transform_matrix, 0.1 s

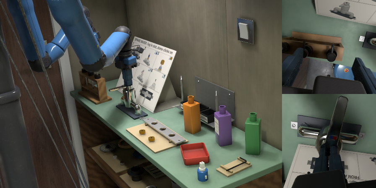R 470 97 145, 0 0 -100, -26 97 0, 7. L 442 334 238, 24 8 -97, -7 -99 -10, 94. Base. Camera -453 -1584 801, 47 81 -35, 84 -54 -10
right matrix: -0.966 -0.257 -0.001 0.470 -0.257 0.966 -0.002 0.097 0.002 -0.002 -1.000 0.145; gripper: 0.007
left matrix: 0.968 -0.073 0.238 0.442 -0.093 -0.993 0.076 0.334 0.231 -0.096 -0.968 0.238; gripper: 0.094
base: 0.000 0.000 0.000

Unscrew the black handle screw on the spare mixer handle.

right matrix: -0.903 -0.429 0.001 0.470 -0.429 0.903 0.005 0.099 -0.003 0.004 -1.000 0.145; gripper: 0.000
left matrix: 0.969 -0.073 0.238 0.443 -0.093 -0.993 0.077 0.334 0.231 -0.097 -0.968 0.237
